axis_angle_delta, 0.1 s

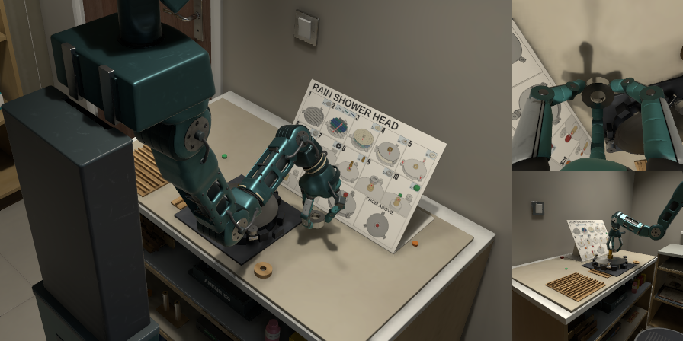R 512 -5 78, 0 0 -100, -65 76 0, 43, tips 0 -29 152, 26 15 152, -26 15 152. Base. Camera -505 -732 1171, 58 54 -61, 69 -72 3

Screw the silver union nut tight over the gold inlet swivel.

position: -0.9 1.9 3.5; rotation: 0.00 0.00 1.00 6.4; gripper: 2.8; thumb: 0.0 1.7 -0.7; index: -1.8 -1.1 -0.9; middle: 2.3 -1.3 -1.1
base: 0.0 0.0 0.0
